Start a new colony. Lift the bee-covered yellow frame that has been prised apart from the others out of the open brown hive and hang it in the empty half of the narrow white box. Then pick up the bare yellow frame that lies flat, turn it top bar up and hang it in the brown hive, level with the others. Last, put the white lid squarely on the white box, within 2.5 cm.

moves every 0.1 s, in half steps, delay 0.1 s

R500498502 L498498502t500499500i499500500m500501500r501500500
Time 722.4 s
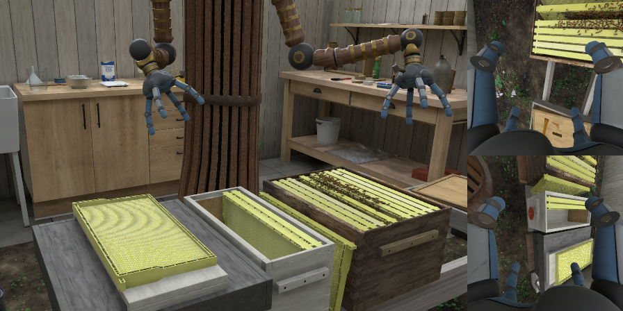C516 R450581653549580465473476407195t500390679i609500679m500609679r391500679e423535781 L666573645500589454401508515195t500610679i610500679m500390679r390500679e570530714

L492502500t500494500i494500500m500506500r506500500
L480510498500500498500t500488500i488500500m500512500r512500500
R497500504 L465522493503502496500t500489500i488500500m500512500r512500500
L447532488503502495500t500491500i489500500m500511500r511500500
L434542485503502495500t500494500i489500500m500511500r511500500
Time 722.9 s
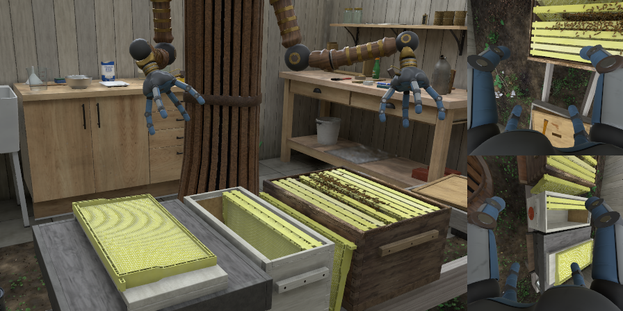C516 R450581653549580465473476407195t500390679i609500679m500609679r391500679e423535781 L660577643501590456402509516176t500598679i597500679m500403679r403500679e567531715

L424548483504502493500t500495500i489500500m500511500r511500500
L420552480504502493500t500495500i489500500m500511500r511500500
L418554480505502493500t500493500i489500500m500511500r511500500
L418554480505502493500t500492500i489500500m500512500r512500500
L419554478504502493500t500491500i488500500m500512500r512500500
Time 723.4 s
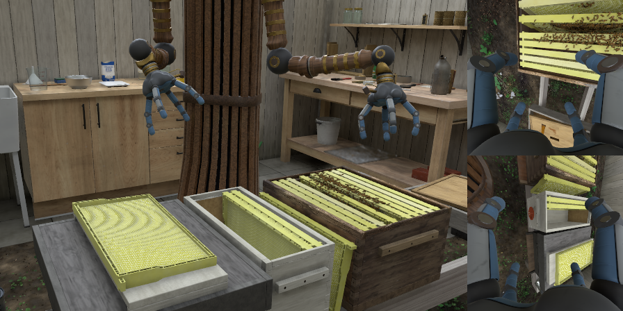C516 R450581653549580465473476407195t500390679i609500679m500609679r391500679e423535781 L639591637506591460403515518150t500588679i582500679m500418679r418500679e549535721

L420554480504502493500t500491500i488500500m500512500r512500500
L418552480505502495500t500491500i488500500m500512500r512500500
L418552480505502495500t500491500i488500500m500512500r512500500
L418554480504502493500t500491500i488500500m500512500r512500500
L420554480504502493500t500491500i488500500m500512500r512500500
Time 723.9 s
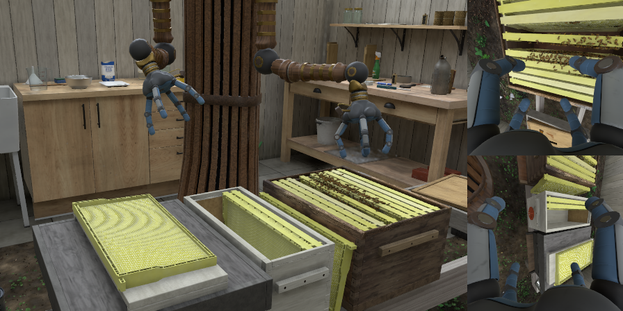C516 R450581653549580465473476407195t500390679i609500679m500609679r391500679e423535781 L618607631511593465404520521119t500574679i564500679m500436679r436500679e536537728

L418552480504504493500t500489500i488500500m500512500r512500500
L424546481504504493500t500488500i488500500m500512500r512500500
L433542487503502495500t500488500i487500500m500513500r513500500
L451532488503500496500t500487500i487500500m500513500r513500500
L465522493502500498500t500487500i487500500m500512500r512500500
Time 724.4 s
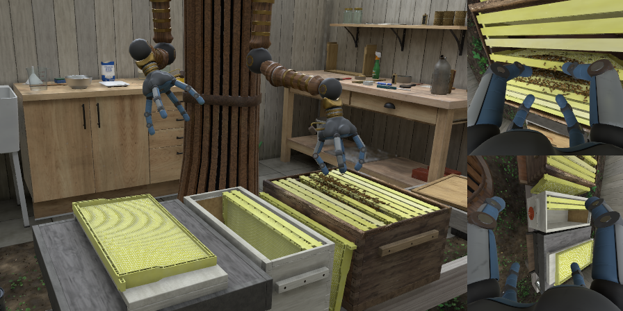C516 R450581653549580465473476407195t500390679i609500679m500609679r391500679e423535781 L598620626516593468406525524084t500558679i547500679m500454679r454500679e529536733

L480510496t500487500i494500500m500506500r506500500
L492504500500502500500t500487500i495500500m500505500r505500500
Lt500497499i497500499m500503499r503500499
Lt500491496i484500494m500516494r516500494
Lt500497500i499500500m500501500r501500500
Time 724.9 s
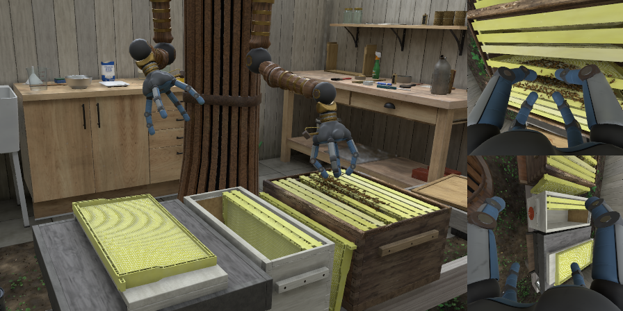C516 R450581653549580465473476407195t500390679i609500679m500609679r391500679e423535781 L595623624517593469406525525058t500542679i536500679m500464679r464500679e529536733

hold
L500496502t500499502
L499496504t500497498i496500498m500504498r504500498
L499496504t500498500i501500500m500499500r499500500
hold
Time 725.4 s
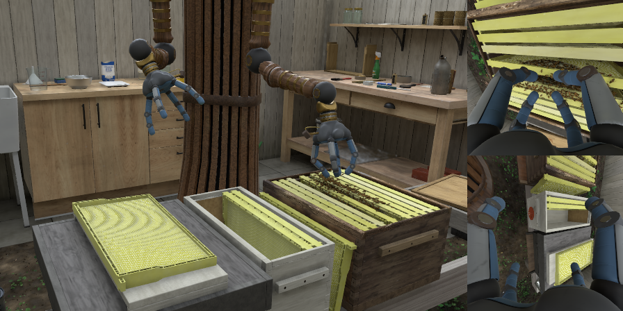C516 R450581653549580465473476407195t500390679i609500679m500609679r391500679e423535781 L595623625517593469406525525049t500536678i533500678m500467678r467500678e528536733

hold
hold
L502510498
L505524493
L509540487
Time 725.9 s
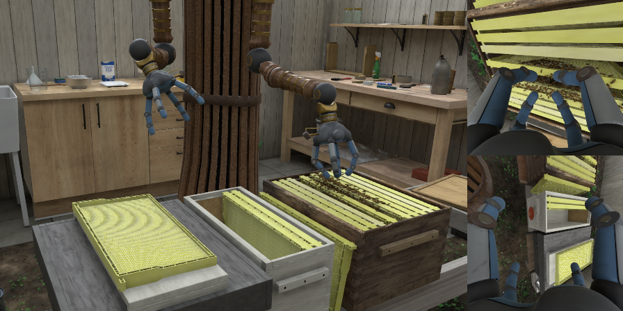C516 R450581653549580465473476407195t500390679i609500679m500609679r391500679e423535781 L595624624517593469406525525051t500536679i535500679m500465679r465500679e529536733

L509548484
L509548484
L509542485
L506534489
L506528489
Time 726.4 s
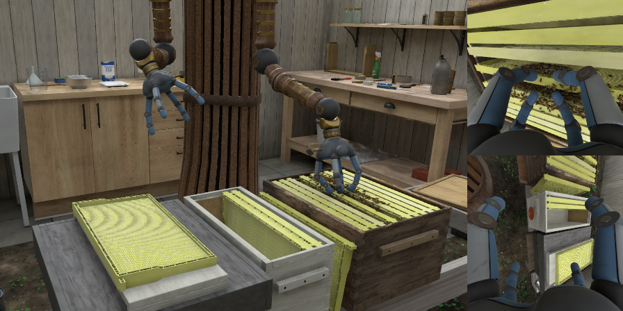C516 R450581653549580465473476407195t500390679i609500679m500609679r391500679e423535781 L598637620517594469406525525051t500536679i535500679m500465679r465500679e535537727

L504524493
L503520495
L504512499r497499501
Lr496498501
L502498502498500500500
